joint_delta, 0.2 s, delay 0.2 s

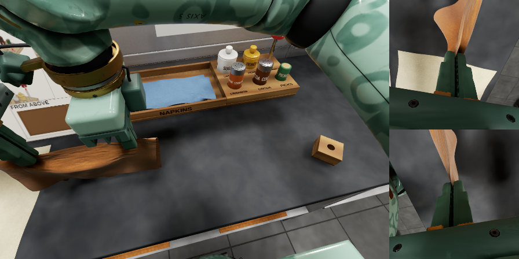R joints 115 2 -78 104 145 -123 56, 384 60 139, -2 0 -100, 100 1 -2, 2. L joints 110 56 -69 134 157 -133 40, 386 217 139, 0 0 -100, -100 0 0, 2. Torso joints 183. Base. Head -12 54. Camera 211 -14 384, 57 -12 -81, -20 -98 0

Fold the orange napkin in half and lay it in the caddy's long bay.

R538498514474548483497498 L592500451472542515475499 T501 B500500500
